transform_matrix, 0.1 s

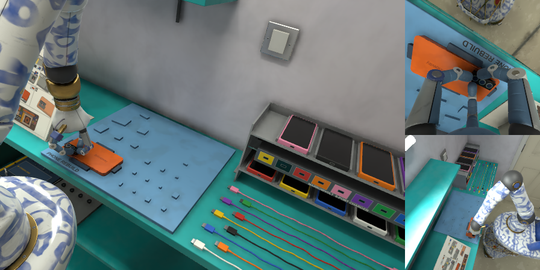R 371 137 830, 1 -9 -100, 1 100 -9, 14, tips 0 -9 132, 16 9 132, -16 9 132. Base. Camera -34 -390 1375, 76 30 -57, 47 -87 17
matrix: -1.000 0.007 0.007 0.371 0.006 0.996 -0.087 0.137 -0.008 -0.087 -0.996 0.830; gripper: 0.014; thumb: 0.000 -0.009 0.132; index: 0.016 0.009 0.132; middle: -0.016 0.009 0.132
base: 0.000 0.000 0.000

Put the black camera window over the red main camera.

matrix: -1.000 0.005 0.010 0.371 0.004 0.996 -0.092 0.137 -0.010 -0.092 -0.996 0.825; gripper: 0.011; thumb: 0.000 -0.008 0.131; index: 0.014 0.008 0.131; middle: -0.014 0.008 0.131
